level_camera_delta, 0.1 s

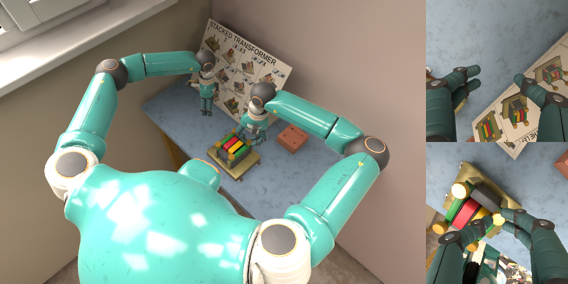R 82 801 518, -11 99 1, 99 11 -12, 11, tips 0 -14 145, 12 13 146, -12 15 146. L -61 840 710, 0 100 0, 20 1 98, 49, tips 0 34 146, 12 -32 147, -12 -32 147. Base. Camera 916, -5 84 54, 100 6 0

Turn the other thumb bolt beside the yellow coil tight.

R499501499493559500489t500513495i500489496m500488496 L500500500500500500500t500500500i500500500m500499500
